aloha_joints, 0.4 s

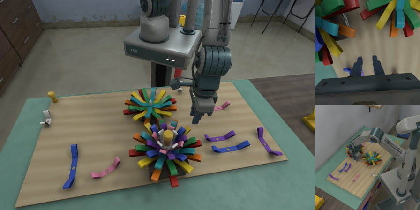R joints -54 43 -23 99 23 43 86, 479 324 98, 0 0 -100, -92 -40 0, 26. Torso joints 592. Base. Camera 866 318 545, -64 -22 -74, -36 93 4
[-0.944, 0.749, -0.395, 1.733, 0.395, 0.744, 1.505, 0.24, 0.592, 0.000, 0.000, 0.000]

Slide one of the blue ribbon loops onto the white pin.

[-0.993, 0.931, -0.361, 1.409, 0.386, 0.869, 1.590, 0.24, 0.592, 0.000, 0.000, 0.000]
